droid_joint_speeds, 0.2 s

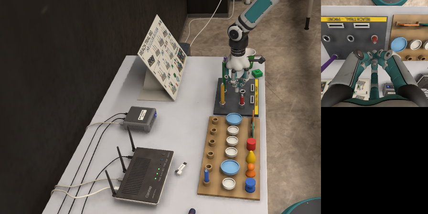R joints 25 31 111 1 37 -63, 507 -208 145, 0 1 -100, 81 59 1, 10, tips 0 -13 146, 12 -4 146, 8 10 145, -8 10 146, -12 -4 145. Torso joints 822. Base. Camera 464 1168 1087, 22 -76 -61, -97 -20 -10

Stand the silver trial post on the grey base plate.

[0.41, 0.21, -0.18, 0.00, -0.03, -0.41, 1.00, 0.000, 0.000, 0.000, 0.000, 0.000, 0.000, 0.000, 0.000, 0.000, 0.000, 0.000, 0.000, 0.000, 0.000, 0.000, 0.000, 0.000, 0.000, 0.00]
